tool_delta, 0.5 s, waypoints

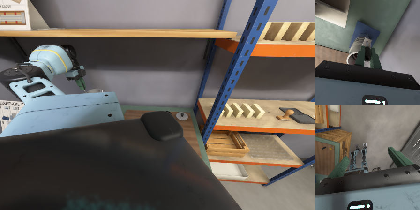R 458 115 -151, 1 100 0, 44 -1 -90, 110. L -484 329 607, -1 100 0, -4 0 100, 15. Base. Head 64 38. Camera 598, 0 62 79, 100 0 0

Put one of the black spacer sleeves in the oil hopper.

L500500510500500500495 B500500500 E500500
